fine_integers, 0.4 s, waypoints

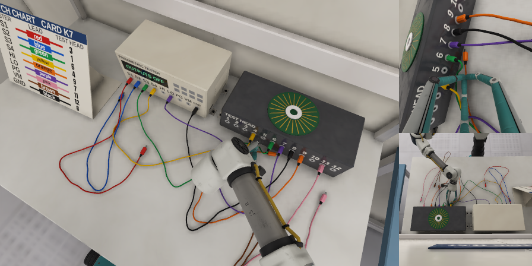R 723 -314 13, 66 -26 -70, -65 26 -71, 0, tips 0 -6 200, 5 3 200, -7 0 200. Base. Camera 386 -288 724, 40 21 -89, 47 -88 0
72339,-31427,1312,-14361,21134,-8778,0,0,-591,20035,504,305,20009,-722,46,19959,0,0,0

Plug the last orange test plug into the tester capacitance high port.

68975,-31148,1083,-14394,21179,-8781,0,0,111,19839,-166,-31,19791,14,-13,19778,13,39,-2
